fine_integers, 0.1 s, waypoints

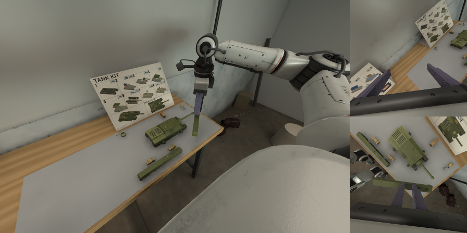R 423 -377 173, 0 0 -100, 67 -74 1, 24. L 466 295 351, 71 -23 -66, -50 -83 -25, 128. Base. Camera 138 -49 511, 61 -43 -67, -58 -81 0
42342,-37737,17324,29262,11284,25,2383,46619,29535,35138,-27017,9179,-12845,12800,0,0,0

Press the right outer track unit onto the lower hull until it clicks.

42841,-36844,18069,28276,13577,52,2111,46557,29468,35198,-26947,9329,-12859,12800,-58,-10,2
